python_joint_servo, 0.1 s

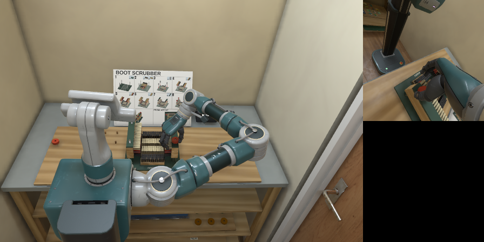R joints 110 67 -111 104 134 -83 -89, 413 -225 160, 0 0 -100, -50 86 0, 52, tips 15 7 125, 23 75 125, 6 74 125, -10 41 65, -22 39 59. Torso joints 684. Base. Camera -424 -153 996, 76 -9 -64, -6 -100 7
arm.servo_j([1.921, 1.170, -1.937, 1.815, 2.332, -1.457, -1.545])
arm.gripper.move(0.052)
arm.move_thumb(0.015, 0.007, 0.125)
arm.move_index(0.023, 0.075, 0.125)
arm.move_middle(0.006, 0.074, 0.125)
arm.move_ring(-0.010, 0.041, 0.065)
arm.move_little(-0.022, 0.039, 0.059)
torso.move(0.684)
base.move(0.000, 0.000, 0.000)

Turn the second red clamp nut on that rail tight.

arm.servo_j([1.904, 1.126, -1.924, 1.832, 2.338, -1.415, -1.502])
arm.gripper.move(0.041)
arm.move_thumb(0.019, 0.019, 0.125)
arm.move_middle(0.006, 0.075, 0.125)
arm.move_ring(-0.010, 0.041, 0.066)
arm.move_little(-0.021, 0.039, 0.059)
